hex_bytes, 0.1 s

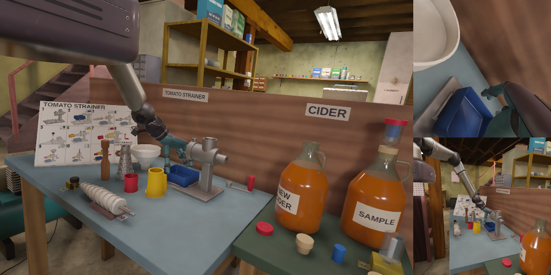R -76 290 785, 35 91 -24, 58 0 82, 96, tips 15 -13 123, 24 104 125, 6 107 125, -10 40 66, -22 39 59. Camera 1110, 2 21 98, 100 -9 0

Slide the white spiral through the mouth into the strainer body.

7FF7FC7F58008008000007FF81F80F7FF7DB8088017DE802800800800800800800
